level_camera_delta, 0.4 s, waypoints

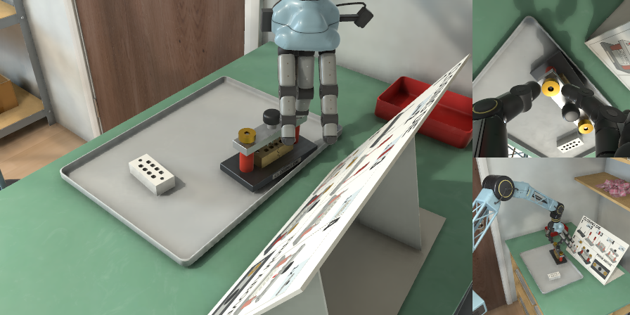R 101 430 690, -1 100 -1, 5 0 -100, 29, tips 0 -28 176, 30 122 160, 0 25 178, -30 119 162. Camera 538, 0 63 78, 100 0 0

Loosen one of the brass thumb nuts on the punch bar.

R500504500500537500501t500500500i500503497m500500500r500505495
